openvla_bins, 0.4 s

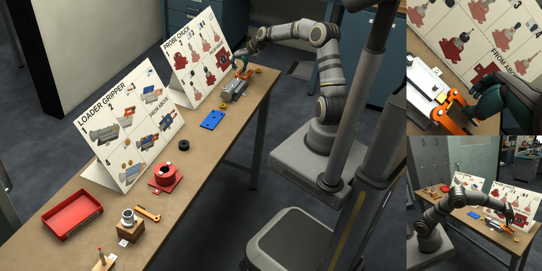R 163 -306 1811, 0 74 67, -88 -32 35, 25, tips 13 21 104, 18 58 105, 3 58 105. Base. Camera 1048, 1 -74 -67

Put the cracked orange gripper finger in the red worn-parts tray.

128 136 135 128 128 128 60 128 131 128 128 125 128 128 126 128 128 128 128
